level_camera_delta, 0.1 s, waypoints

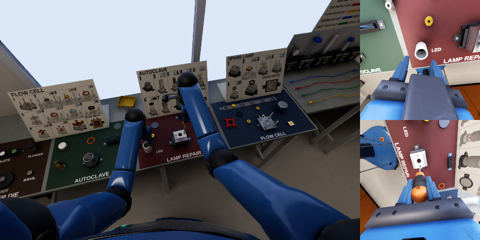R 26 671 487, 0 100 0, -20 0 98, 32. L -184 797 416, 0 100 0, 99 0 -11, 56. Base. Camera 910, 0 82 57, 100 0 0

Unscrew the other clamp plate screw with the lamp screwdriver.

R500503503499415500468 L501500501500499500500 B500500500
